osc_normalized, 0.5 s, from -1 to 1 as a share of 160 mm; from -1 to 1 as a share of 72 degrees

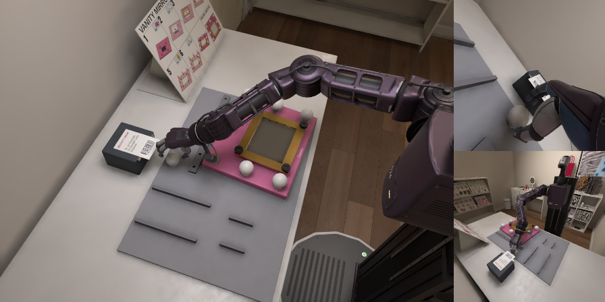R 683 -17 55, 25 -3 -97, 93 29 23, 52, tips 13 7 104, 20 72 105, 5 72 105, -8 33 55, -18 33 50. Base. Camera 374 517 943, 15 -55 -82, -95 -32 4

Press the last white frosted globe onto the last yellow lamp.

[0.018, -0.002, -0.090, 0.000, 0.000, 0.000, -0.30, 0.000, 0.000, 0.000, 0.000, 0.000, 0.000, 0.000, 0.000, 0.000, 0.000, 0.000, 0.000, 0.000, 0.000, 0.000, 0.000, 0.000, 0.000]
